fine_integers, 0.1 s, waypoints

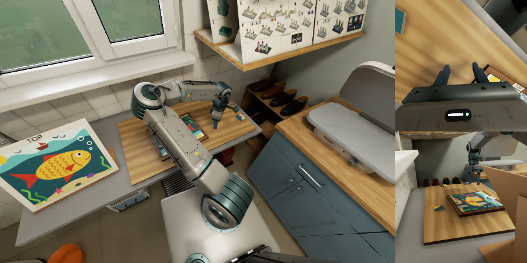R 469 -173 906, -1 0 -100, -74 67 1, 55. Camera -6 124 1537, 57 -21 -79, -35 -94 0
46932,-17257,90623,12757,-28648,-60,5491

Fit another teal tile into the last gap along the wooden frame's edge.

48340,-26191,90278,8346,-30334,32,5491
